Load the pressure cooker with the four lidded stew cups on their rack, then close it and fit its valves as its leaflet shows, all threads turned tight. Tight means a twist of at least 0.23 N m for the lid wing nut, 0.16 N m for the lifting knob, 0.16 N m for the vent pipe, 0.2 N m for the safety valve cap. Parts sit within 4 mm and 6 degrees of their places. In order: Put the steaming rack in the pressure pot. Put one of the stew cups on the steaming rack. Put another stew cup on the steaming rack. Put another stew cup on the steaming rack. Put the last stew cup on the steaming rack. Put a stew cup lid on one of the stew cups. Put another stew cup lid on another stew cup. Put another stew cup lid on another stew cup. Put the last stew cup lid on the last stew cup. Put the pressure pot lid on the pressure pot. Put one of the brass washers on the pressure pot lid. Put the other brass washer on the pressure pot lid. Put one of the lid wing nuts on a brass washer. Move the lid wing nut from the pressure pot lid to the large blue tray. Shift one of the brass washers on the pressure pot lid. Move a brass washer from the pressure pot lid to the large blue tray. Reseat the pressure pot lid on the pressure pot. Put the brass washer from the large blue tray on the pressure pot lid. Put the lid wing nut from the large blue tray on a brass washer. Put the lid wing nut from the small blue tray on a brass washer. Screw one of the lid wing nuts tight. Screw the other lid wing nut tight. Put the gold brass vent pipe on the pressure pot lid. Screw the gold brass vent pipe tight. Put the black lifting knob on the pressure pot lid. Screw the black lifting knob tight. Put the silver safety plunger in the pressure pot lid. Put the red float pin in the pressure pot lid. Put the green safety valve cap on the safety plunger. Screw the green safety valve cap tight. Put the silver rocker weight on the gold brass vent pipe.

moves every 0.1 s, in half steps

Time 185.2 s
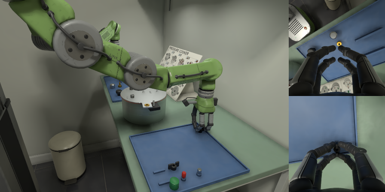C524 R561608410500600501486499599004t518491647i518510647m482510647r482490647e494534372 L452578544500600500518500598005t519510647i518489647m482489647r482511646e419535476

Rt500505497i500491496m500491496r500508496
Rt500517490i500475485m500475485r500525485
Rt500527482i500462472m500462472r500538473
Rt500530480i500459468m500460468r500541469
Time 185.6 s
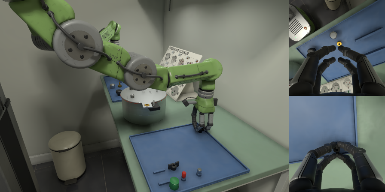C524 R561608410500600501486499599000t518492646i518508646m482507646r482492646e494534372 L452578544500600500518500598005t519510647i518489647m482489647r482511646e419535476

Rt500529481i500460470m500460470r500540470
hold
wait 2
R498496496
hold
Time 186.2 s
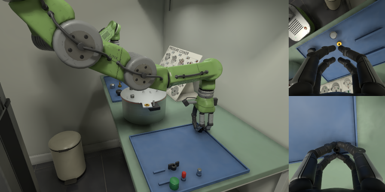C524 R561607410500600501486499599000t518493645i518508646m482507646r482492646e494534372 L452578544500600500518500598005t519510647i518489647m482489647r482511646e419535476

hold
hold
R497492499
R497484499
R499474498
